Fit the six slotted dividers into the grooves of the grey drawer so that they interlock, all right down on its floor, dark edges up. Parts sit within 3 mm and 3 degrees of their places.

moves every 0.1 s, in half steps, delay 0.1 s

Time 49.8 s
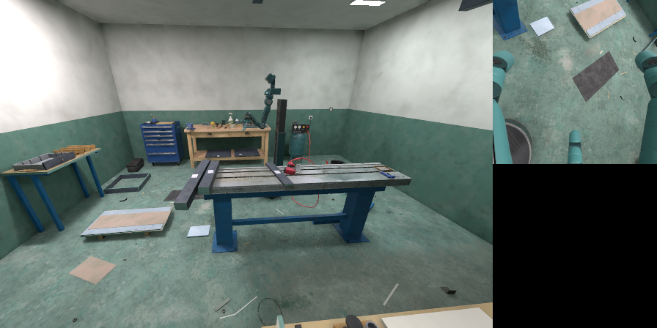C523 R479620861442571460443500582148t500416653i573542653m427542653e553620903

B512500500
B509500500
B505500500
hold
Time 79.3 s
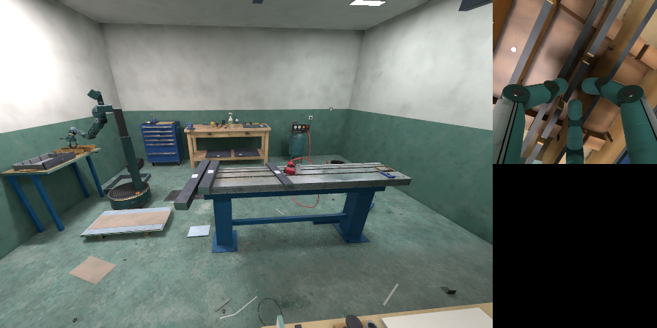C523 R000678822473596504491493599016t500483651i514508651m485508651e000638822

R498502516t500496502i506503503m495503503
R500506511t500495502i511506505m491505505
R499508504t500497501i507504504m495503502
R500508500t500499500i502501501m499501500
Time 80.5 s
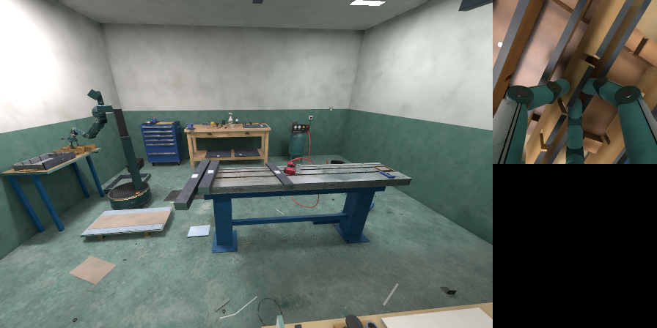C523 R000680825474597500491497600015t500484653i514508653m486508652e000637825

R501502503492500499500t500500499i494497499m504498500
R500502500496500500500m504498500
Ri495497500m504498500
Rt500501500i495497500m504498500
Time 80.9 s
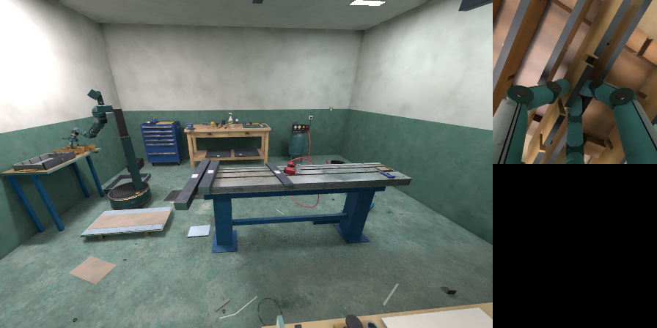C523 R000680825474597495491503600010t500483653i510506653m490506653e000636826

Ri494497500m500500499
Rt500507497i492495495m507496496
Rt500518491i480489484m519489486
Rt500528483i471483472m530483475
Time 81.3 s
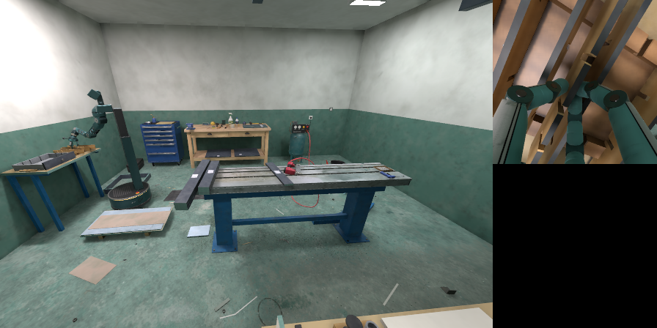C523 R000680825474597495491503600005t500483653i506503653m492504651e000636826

Rt500529482i470482471m530483473
Ri469482471m530483474
R500494500
R500488500
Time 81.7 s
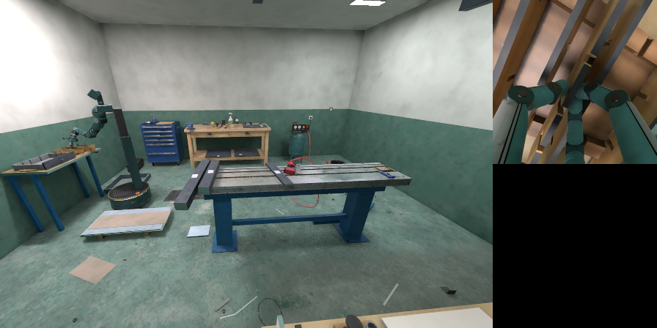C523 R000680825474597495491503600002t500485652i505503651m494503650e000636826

R501480498
R501474498
R501466496502500501500
R500462496503500499500
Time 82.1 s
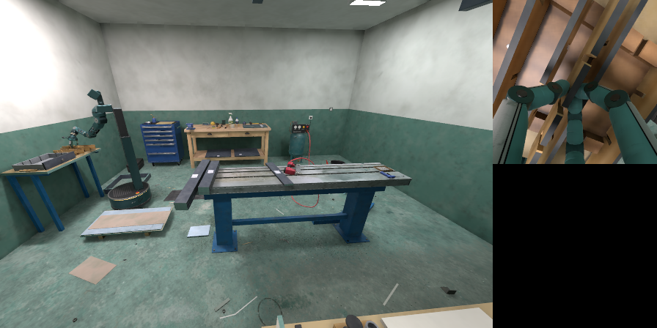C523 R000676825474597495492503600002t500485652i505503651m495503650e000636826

R500462496503498499500
R500464496504500501500
R501474496
R501484498
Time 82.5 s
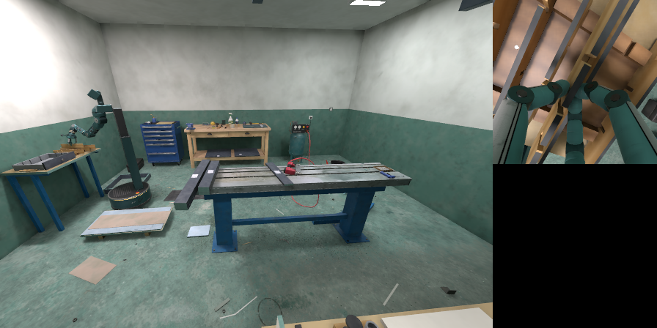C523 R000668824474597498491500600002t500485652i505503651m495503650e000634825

R500492500
hold
hold
R500488483
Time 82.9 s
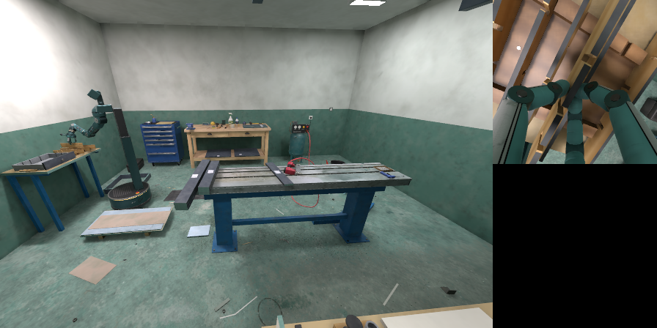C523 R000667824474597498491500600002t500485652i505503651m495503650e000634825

R499480463
R499486435
R500498415498500499500
R501504400
